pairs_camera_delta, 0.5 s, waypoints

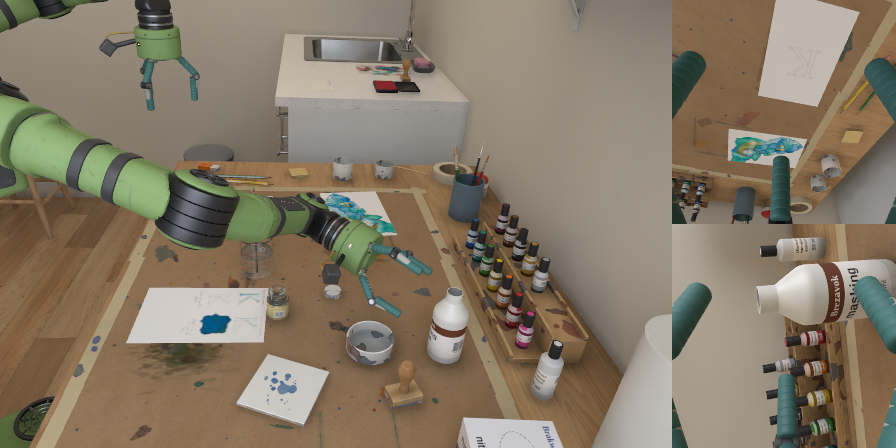R 130 101 838, 79 51 -33, -51 85 9, 95. L -349 -250 1061, -4 86 50, -75 -36 56, 102. Camera 622, 4 -86 -50

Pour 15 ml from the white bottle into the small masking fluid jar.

R: position x=+30 y=+36 z=-3 rotation rx=+0.5 ry=-0.7 rz=+0.6 | L: position x=+0 y=+0 z=+0
